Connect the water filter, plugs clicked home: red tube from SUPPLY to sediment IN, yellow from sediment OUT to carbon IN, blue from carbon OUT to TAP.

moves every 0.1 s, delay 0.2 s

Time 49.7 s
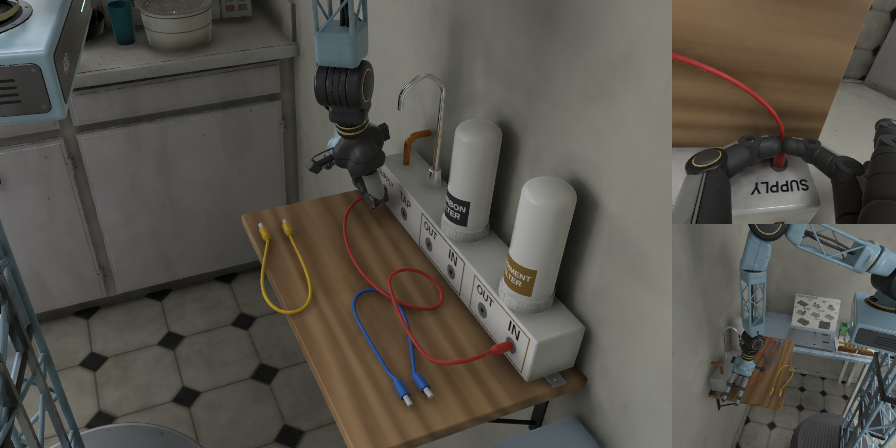C537 R514685523515597521458487590000t500485659i530618663m500506662r470619662e489503511

R508497503
R504498502
R500499500
R496499498
R495500498
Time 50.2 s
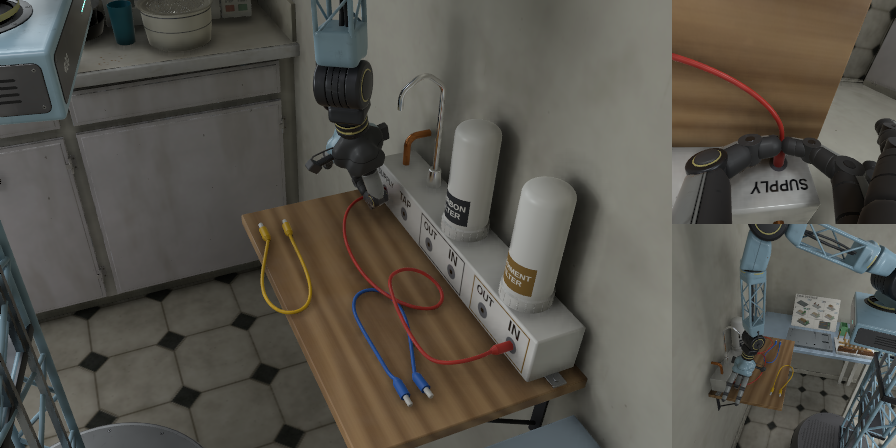C537 R514685523516596522458487590000t500485659i530618662m500506662r470618662e489503511

R496500498m500491495
R497501498
hold
hold
R497500498
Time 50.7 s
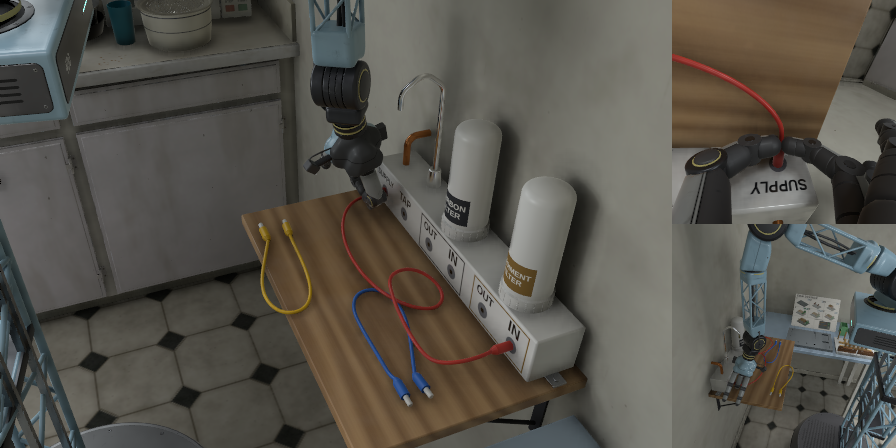C537 R513685523516596522458487590000t500484660i530618662m500507662r470618662e488503512

hold
hold
R499500499t500503497i500502499m500497497r500502499
R500500500t500498498i500504498m500506498r500505497
R500500500t500494499i500505496m500513498r500506495
R499498500t500493499i500504496m500514499
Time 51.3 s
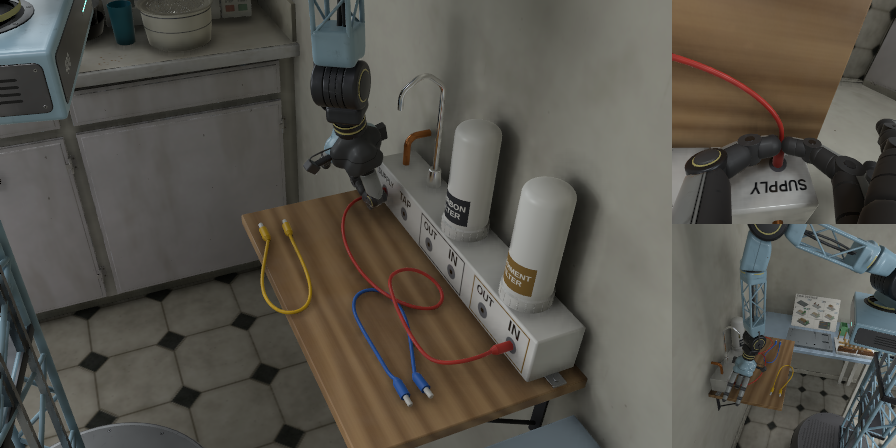C537 R513685523516596522458487590000t500484660i530619661m500507662r470619661e488503512

R496489499500497500500t500494499i500502498m500509500
R492479497500494500500t500497499i500505496
R488471495500491497500i500505496r500501499e483475507
R484471493501488493500
R481479493503486489500
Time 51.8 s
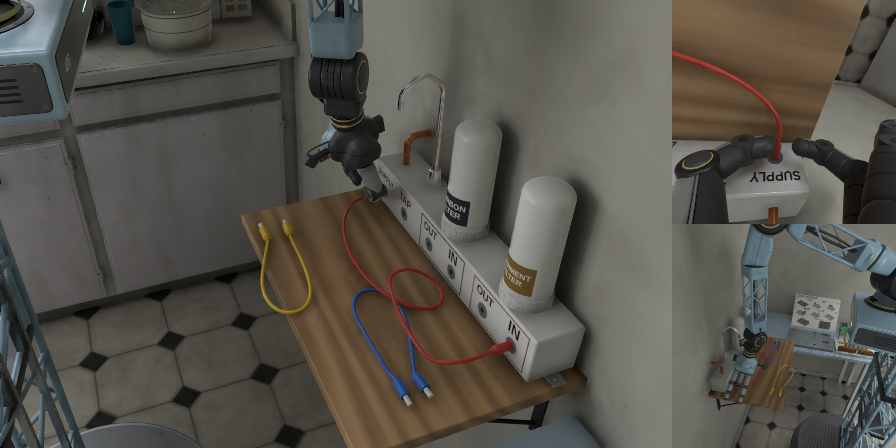C537 R511679523515596523453487587019t500478658i530623659m500520660r470624657e487499511

R482487493504486486500
R484492491504487485500t500501500
R484492491504486485500
R483492490504486485500e478524530
R483493489504485486500e482528527
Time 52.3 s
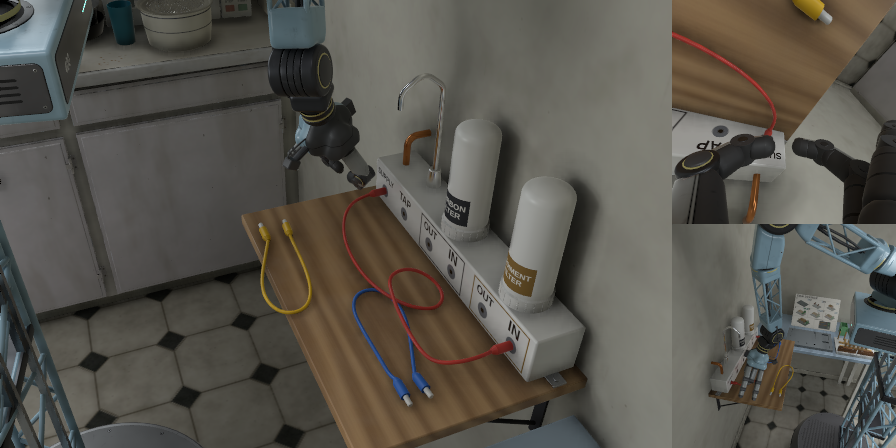C537 R503671519528590533433494574019t500477658i530623658m500520660r470625657e473496525

R482496489502483487500e487527522
R481498489500482490500e491525516
R481501488498481493500e493522512
R482502488496481496500e494517509
R482504489494481499500e493512508
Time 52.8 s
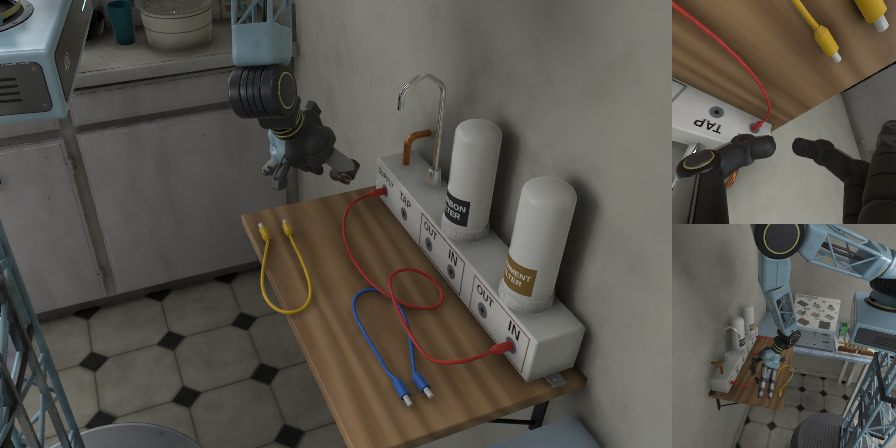C537 R495668514534583545415507551019t500478657i530623658m500520660r470625657e465507537

R484505490493481501500e492508508
R484507491491482503500
R485508491490483504500
R487507492489483505500
R487508492488484506500
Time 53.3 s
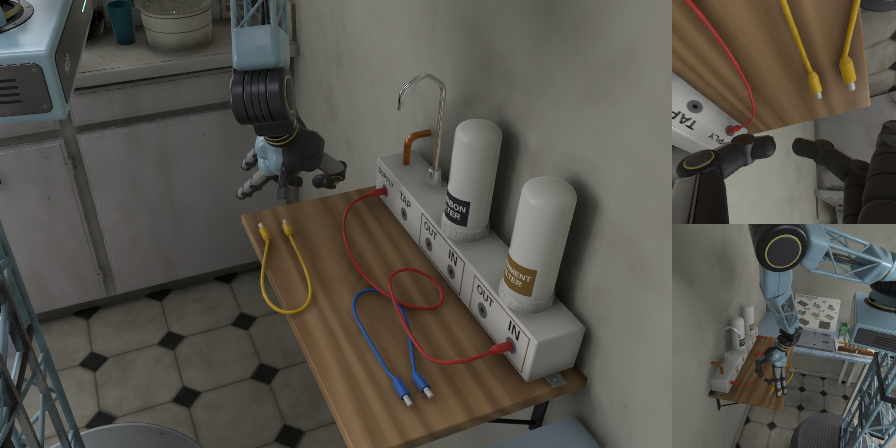C537 R486670508518588544403511520019t500478657i530623658m500520660r470625657e461512541

R487508492488484506500e487496508
R486509493488484506500e485500509
R486509493488484506500
R488510493488485505500
R492513495492487503500
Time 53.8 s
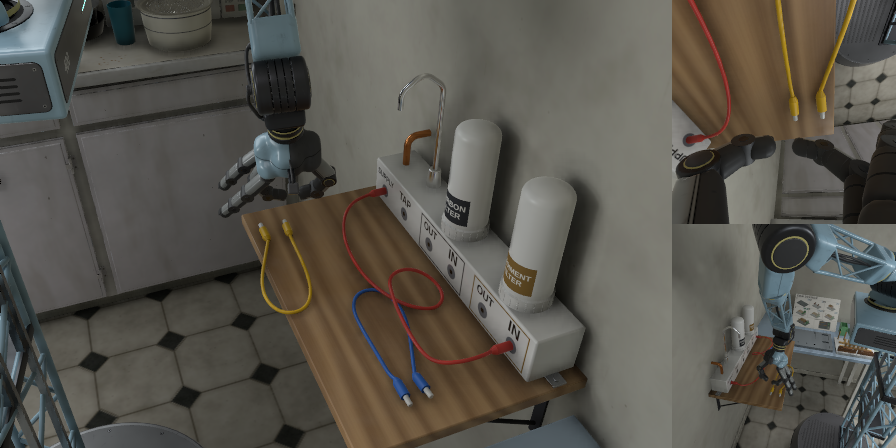C537 R479675504499596529401502490019t500478657i530623658m500520660r470625657e455512544

R495516497495490502500
R498512499498494501500
R500505500
R500501500
hold
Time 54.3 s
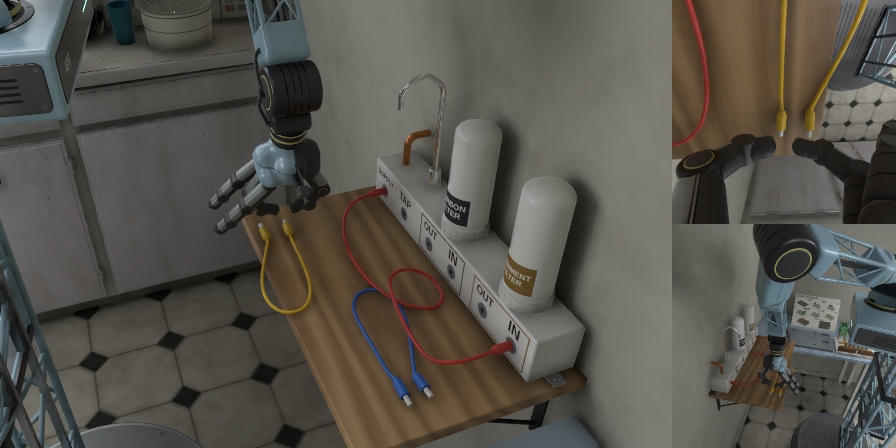C537 R476680502490598518404496472019t500478657i530623658m500520660r470625657e452516547

hold
hold
R502505495e502509501
R504512490e507516500
R506517485e512524497
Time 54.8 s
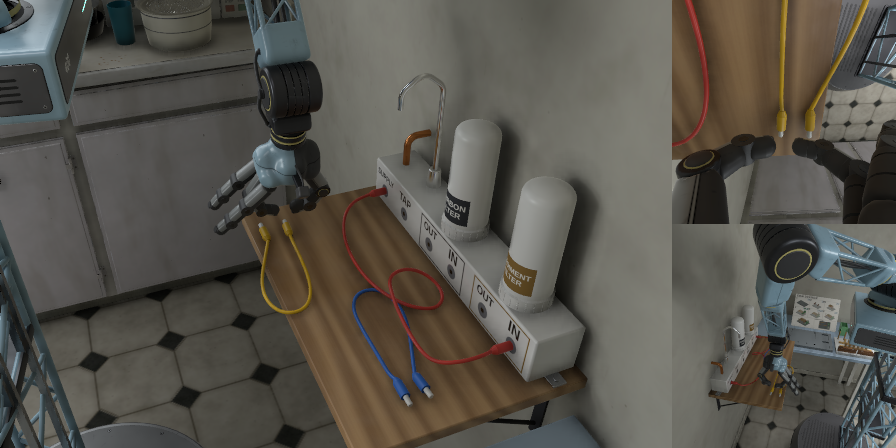C537 R476681502491598518404496472019t500478657i530623658m500520660r470625657e452516547

R506518485501501500500e513525496
R505517488e512521496
R503516492e509518497
R502514496e505514499
R500513498
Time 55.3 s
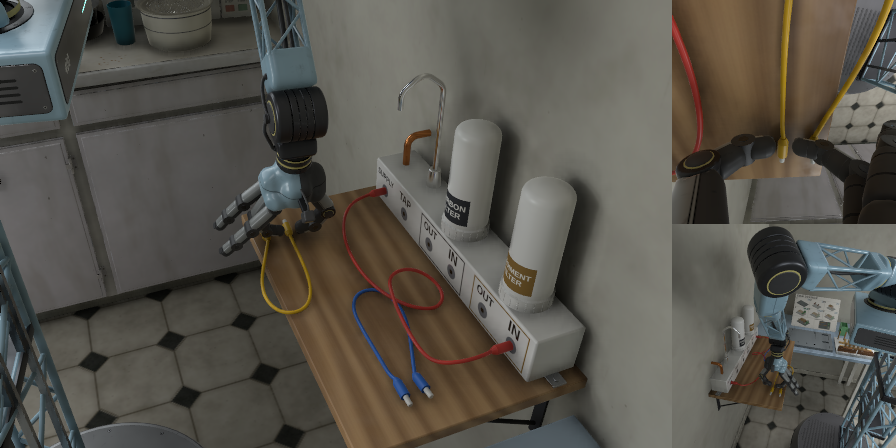C537 R478689496491598519404496473019t500478657i530623658m500520660r470625657e457526546

R500508500
Rm500499501
Rt500503502m500496501
hold
hold
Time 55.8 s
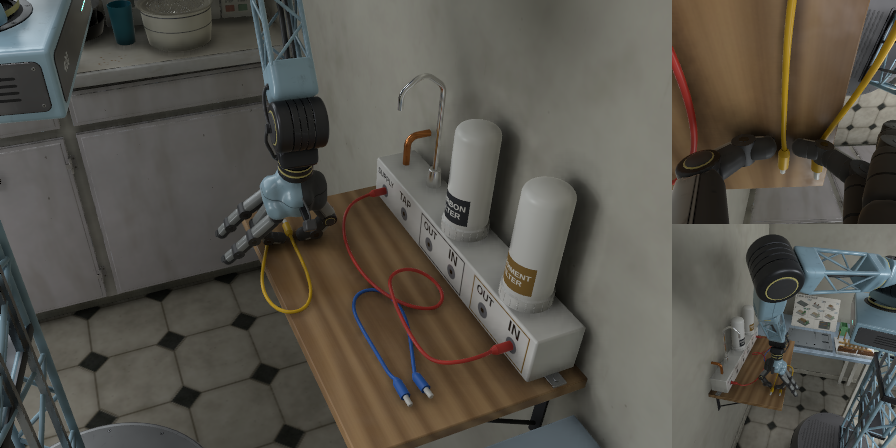C537 R479692495491598519404496473017t500479656i530623658m500519659r470625657e458530545

Rt500503502m500496501
hold
Rm500496501
Rt500502501m500496501
Rt500502501m500496501
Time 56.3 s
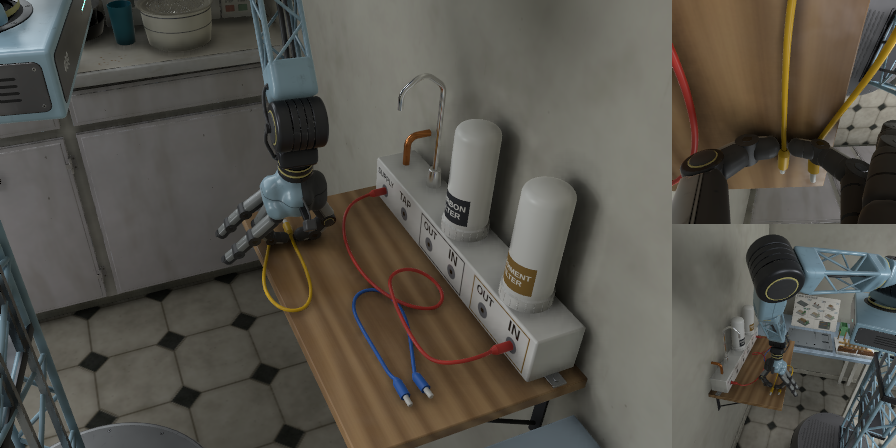C537 R479692495491598519404497473009t500483656i530623658m500515659r470625657e458530546

Rt500503501m500496501
Rm500496501
Rt500503502m500496501
Rm500496501
Rt500503502
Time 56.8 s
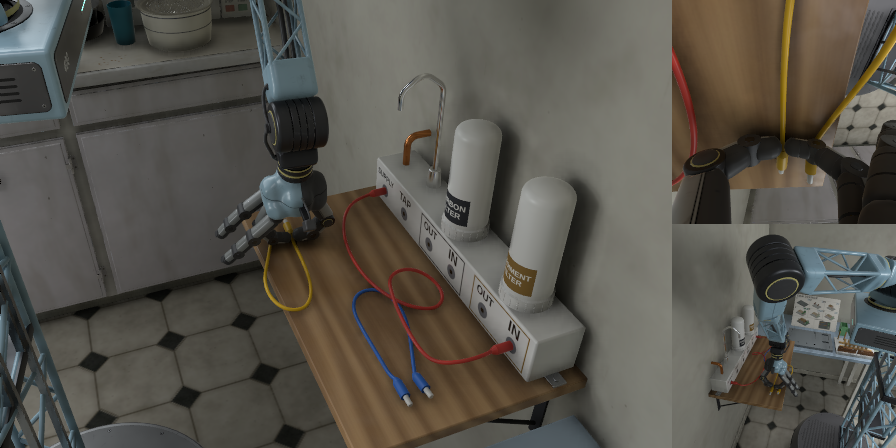C537 R479692495491598519404496473002t500485656i530623658m500511659r470625657e458530546

Rt500503501m500501500
Rt500503499i500501499m500493497r500499501
Rt500512493i500498502m500479487r500496504
Rt500519487i500494505m500467475r500493505
Rt500521485i500491507m500465471r500492506
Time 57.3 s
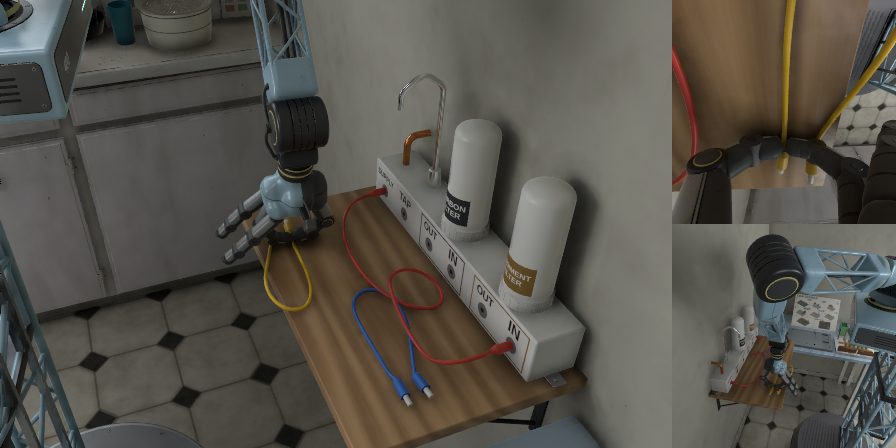C537 R479692495491598519404496473000t500487656i530623659m500511659r470624657e458530546

Rt500520486i500491507r500492506
Rt500521485i500494505m500465472r500492505
Ri500497502r500492505
Rr500492505
Ri500498501r500494504
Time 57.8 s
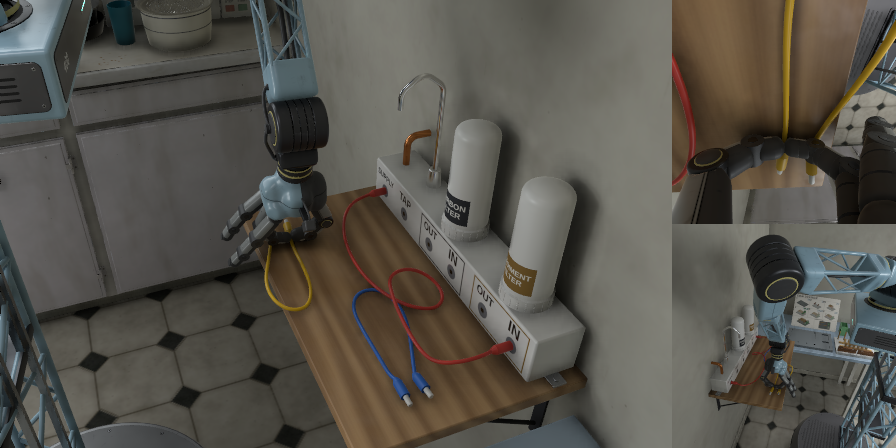C537 R478692495491598519404496473000t500489656i530610669m500509658r470612666e459530545

R500498501500501500500i500497502r500494504
R500488501500502500500i500497502r500494504
R500474500500504500500i500496502m500464471r500494504e497472499
R500460499500505500500t500520486m500467474r500493504e495460497
R502457497502507499500t500517489i500495503m500471479r500491504e498458494
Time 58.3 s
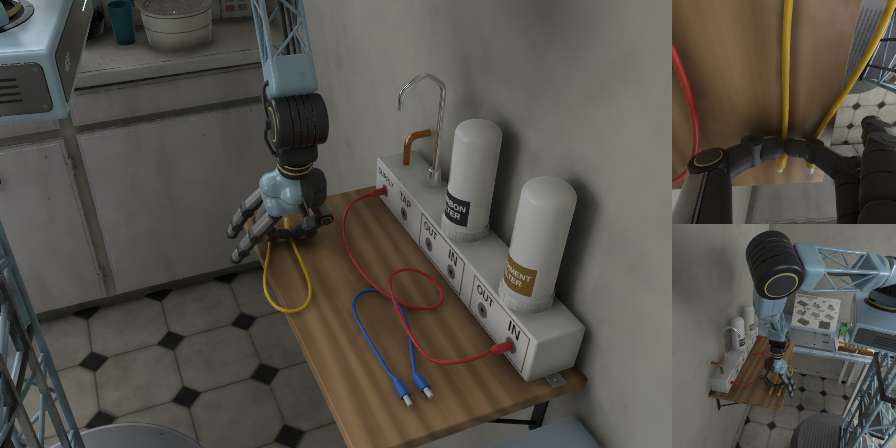C537 R479689496491598519403496475000t500488657i530606671m500509659r470603672e459528545

R506461494504510497500t500515491i500493504m500475483r500491504e503466490
R511471489507513495500t500513492i500495502m500478486e512480487
R515480486509514493500t500511493i500502499m500481488r500502499e519493485
R518488484511514492500t500509495i500505496m500484491r500509496e525506484
R518491483511515491500t500507496i500507496m500488493r500513494
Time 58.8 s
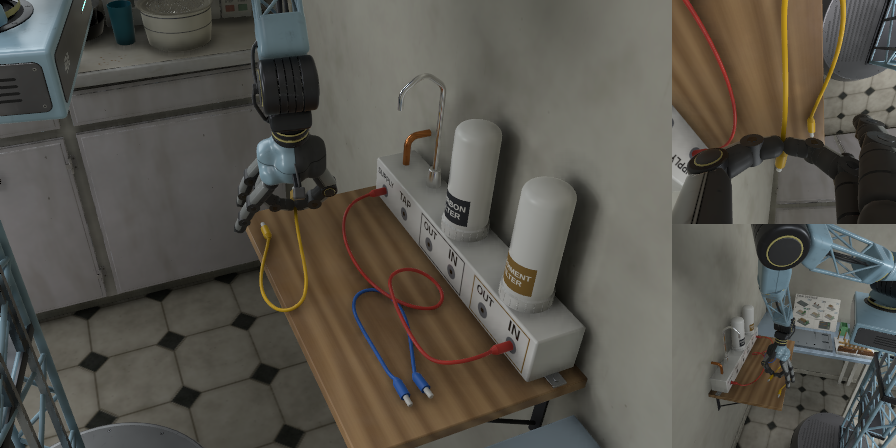C537 R482671493500597526400502491000t500487658i530598676m500509660r470592677e459511542

R518491483511515490500t500505497i500508495m500491495r500514493
R517490484511515490500t500504498i500510494m500494497r500512493
R518490484511515491500i500510494r500510493e528512479
R519491483511516492500i500508495m500493496r500508495e528513478
R521493482510517493500t500505497m500492496e529511474
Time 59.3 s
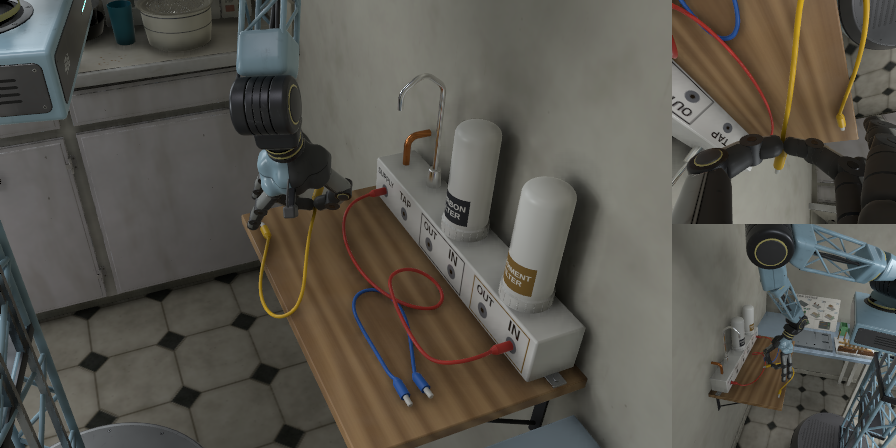C537 R491666485523589540403517519000t500486659i530610669m500509661r470609669e472514533

R522495480509518494500t500504497i500505496m500493496r500503498e529508472
R524496478508518497500i500504496r500503497e527503471
R525499477507519501500r500504496e524499471
R526503477505519504500r500501499
R526506477503518508500
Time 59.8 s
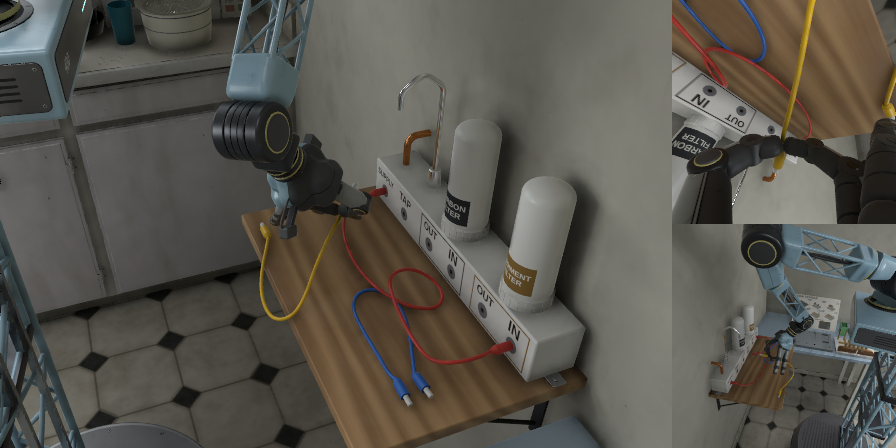C537 R503663476543580542415520550000t500486659i530617663m500509661r470617663e486518521

R525508478501516511500r500499501
R523511479500514515500i500506495e512479475
R521512480499513516500e510481476
R521513480498512518500e511481472
R521513480498512518500
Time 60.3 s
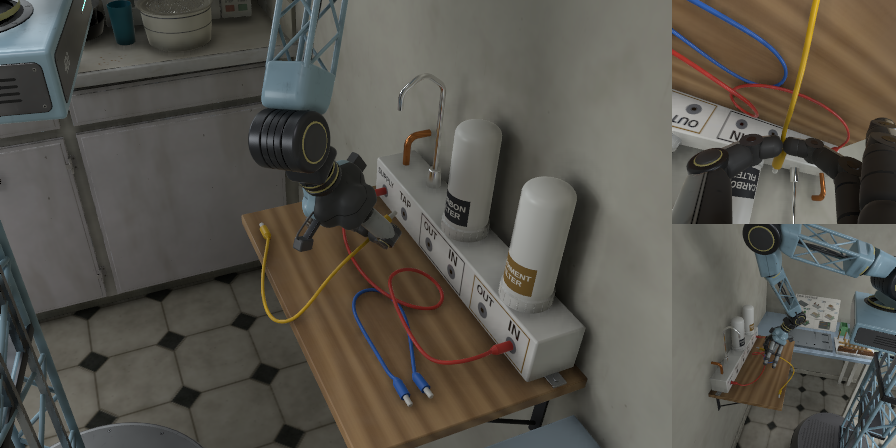C537 R515667465540585533431504572000t500486659i530615665m500509661r470618663e495511506

R521513480498512518500
R519514482498511516500
R519515486498510514500
R517517491498508510500
R515518497499506506500
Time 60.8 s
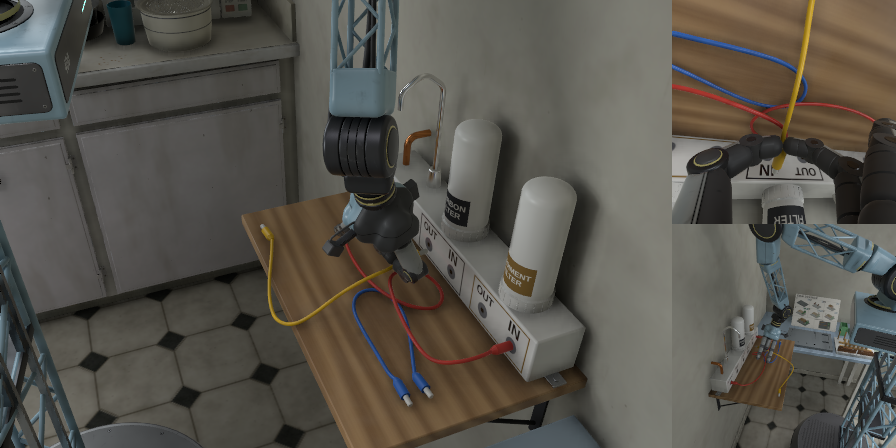C537 R524674456520595525448489585000t500486659i530617664m500509661r470618663e502504490

R512519502500504503500
R511519504500503501500
R509514503t500505497i500503497r500499501
R505508502i500502498m500492496r500497502e501509504
Ri500501499m500491495r500496503
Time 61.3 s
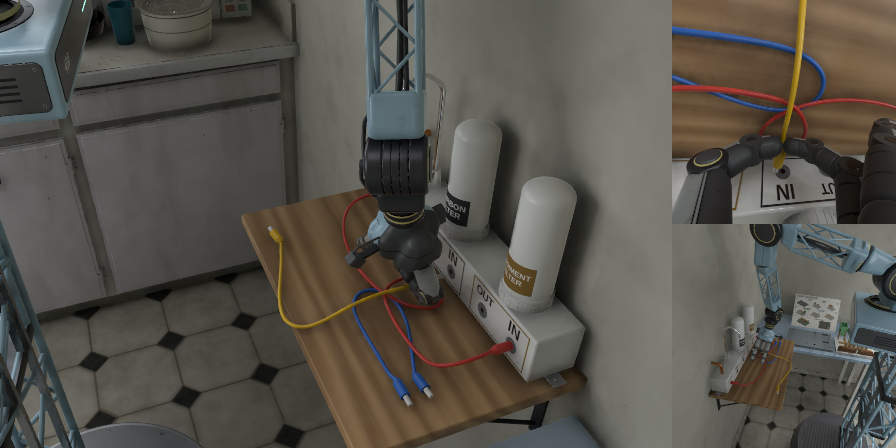C537 R531684456515596522457486589000t500486659i530617664m500509661r470618663e507508482

Rt500506496r500495503
Rt500507496i500502498m500490494r500496503
Ri500502498m500489494r500496503
Ri500502498m500489493r500496503
Rt500508495i500503498m500488493r500496502
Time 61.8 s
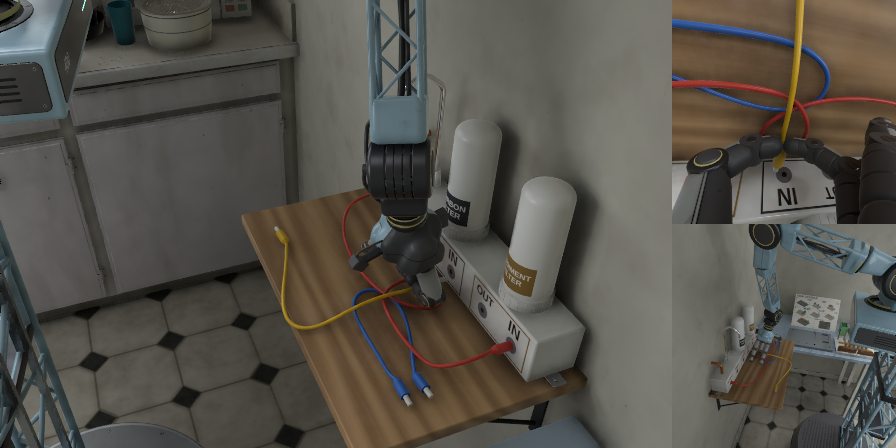C537 R532685456515596522457486589000t500486659i530613667m500509661r470612667e507511483

Rm500487492r500496502
Ri500503497m500489493
Rt500505497i500502498m500492496r500500501
Rt500504497i500503498m500494496r500504498
R500500501i500499500r500505497
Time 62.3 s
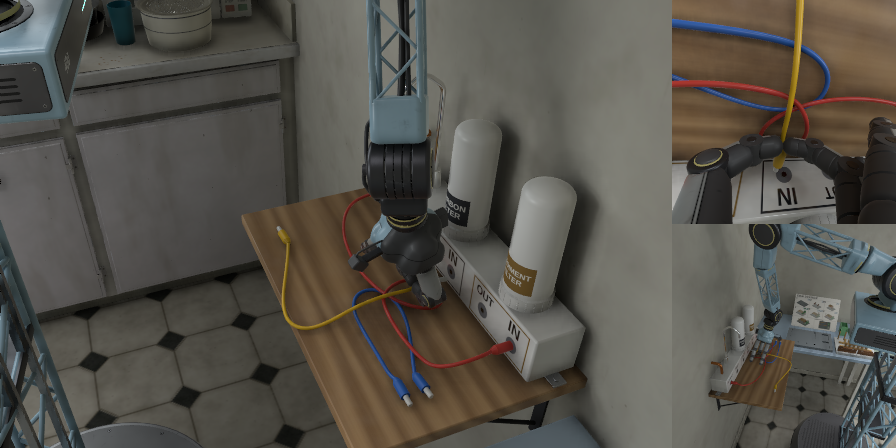C537 R532685456515596522457486589000t500486659i530613666m500509661r470607670e507510483

R503500503t500505497i500498501m500493496r500504497
R505500506i500499501m500492496r500502498
R506501505t500506497i500499501m500491495
R505502503t500506496i500497502m500490494r500499501
R505502502t500507496i500499500r500498501
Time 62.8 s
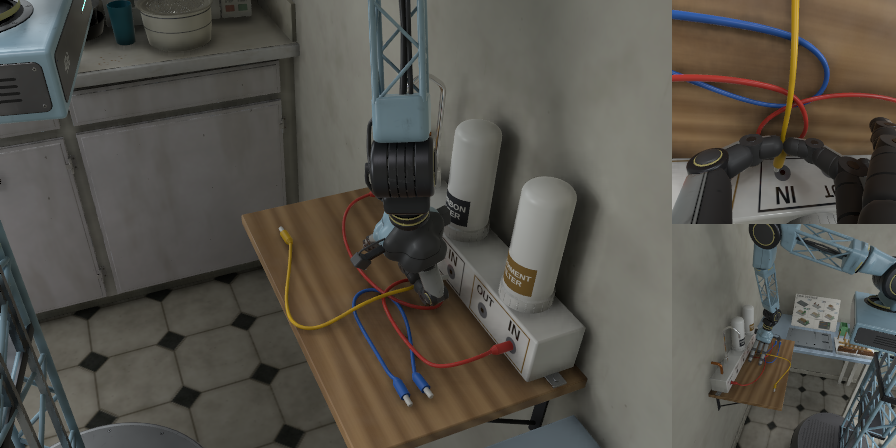C537 R533685458515596522457486589000t500486659i530614666m500509661r470612667e507510483

R505501502500501500500i500498501m500489494r500497502
R505500500t500508495i500497502m500488493r500497502
R504500498500501499500i500496503r500497502
R503500497t500509495i500496503m500487492r500497502
Rt500507496m500490494
